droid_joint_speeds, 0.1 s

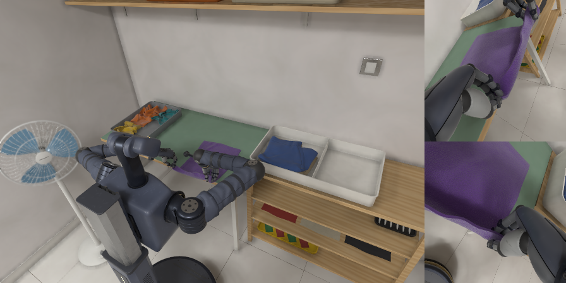R joints 90 21 -100 109 63 -80 92, 469 -4 812, -23 -1 -97, 97 2 -23, 0, tips 15 39 125, 22 53 126, 3 50 127, -13 47 122, -27 49 109. L joints 43 77 -53 127 71 -48 10, 448 241 826, 6 -5 -100, -77 64 -8, 0, tips 15 -43 122, 23 -55 124, 6 -50 123, -10 -43 56, -22 -42 51. Torso joints 581. Base. Camera -376 -684 1880, 64 47 -60, 53 -84 -9

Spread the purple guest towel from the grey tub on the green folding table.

[0.09, -0.07, -0.05, -0.37, 0.49, 0.15, -0.40, 1.00, 0.000, 0.000, 0.000, 0.000, 0.000, 0.000, 0.000, 0.000, 0.000, 0.000, 0.000, 0.000, 0.000, 0.000, 0.000, 0.16, -0.24, -0.02, -0.20, 0.04, -0.36, -0.04, 1.00, 0.000, 0.000, 0.000, 0.000, 0.000, 0.000, 0.000, 0.000, 0.000, 0.000, 0.000, 0.000, 0.000, 0.000, 0.000, 0.009, 0.000, 0.000, 0.00]
